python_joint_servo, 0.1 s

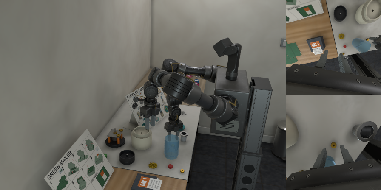R joints 101 -10 -122 114 -55 -2 83, 360 4 63, 0 -1 -100, -80 -60 1, 44. L joints 138 42 -124 121 -74 30 -43, 441 312 326, 0 0 -100, -44 -90 0, 35. Torso joints 745. Base. Camera 136 1563 1092, 24 -88 -42, -96 -27 0
right.servo_j([1.764, -0.169, -2.133, 1.982, -0.952, -0.040, 1.443])
right.gripper.move(0.044)
left.servo_j([2.414, 0.733, -2.156, 2.111, -1.289, 0.524, -0.755])
left.gripper.move(0.035)
torso.move(0.745)
base.move(0.000, 0.000, 0.000)

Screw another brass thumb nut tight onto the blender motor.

right.servo_j([1.711, -0.171, -2.114, 1.959, -0.995, -0.072, 1.414])
left.servo_j([2.422, 0.732, -2.154, 2.108, -1.294, 0.533, -0.759])
torso.move(0.742)
